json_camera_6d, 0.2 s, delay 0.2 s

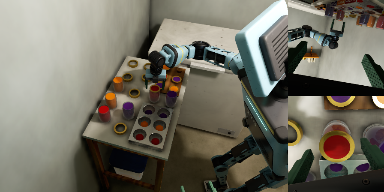R 64 -54 1323, -1 66 75, 100 6 -4, 86. L 199 347 849, -16 -59 79, -99 11 -11, 100. Base. Camera 1054, 1 -67 -74
{"right": {"position": [0.064, -0.054, 1.323], "rotation": [0.074, -0.750, 0.658, 0.997, 0.063, -0.040], "gripper": 0.086}, "left": {"position": [0.199, 0.347, 0.849], "rotation": [0.025, 0.801, 0.598, -0.987, 0.114, -0.112], "gripper": 0.100}, "base": [0.000, 0.000, 0.000]}

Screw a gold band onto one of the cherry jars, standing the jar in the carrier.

{"right": {"position": [-0.002, -0.084, 1.320], "rotation": [-0.258, -0.726, 0.637, 0.966, -0.189, 0.177], "gripper": 0.086}, "left": {"position": [0.199, 0.347, 0.849], "rotation": [0.025, 0.801, 0.598, -0.987, 0.114, -0.111], "gripper": 0.100}, "base": [0.000, 0.000, 0.000]}
